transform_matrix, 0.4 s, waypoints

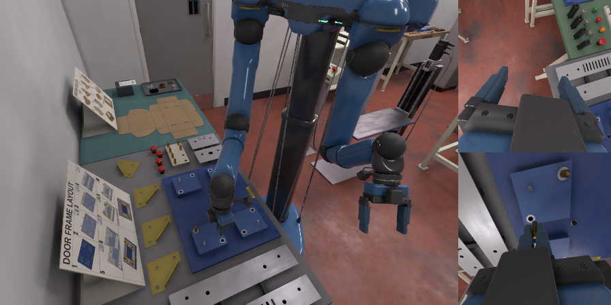R 565 24 101, -1 -1 -100, -50 -86 1, 10. L 394 446 287, 48 34 -81, 57 -82 0, 94. Base. Camera 956 311 861, -63 -43 -64, -58 81 3
right matrix: 0.864 -0.503 -0.008 0.565 -0.503 -0.864 -0.007 0.024 -0.003 0.010 -1.000 0.101; gripper: 0.010
left matrix: 0.664 0.572 0.481 0.394 0.462 -0.820 0.337 0.446 0.588 -0.002 -0.809 0.287; gripper: 0.094
base: 0.000 0.000 0.000

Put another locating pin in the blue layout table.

right matrix: 0.864 -0.503 -0.001 0.570 -0.503 -0.864 -0.006 0.031 0.002 0.006 -1.000 0.081; gripper: 0.000
left matrix: 0.669 0.564 0.483 0.394 0.458 -0.825 0.330 0.446 0.585 0.001 -0.811 0.287
base: 0.001 0.000 0.000
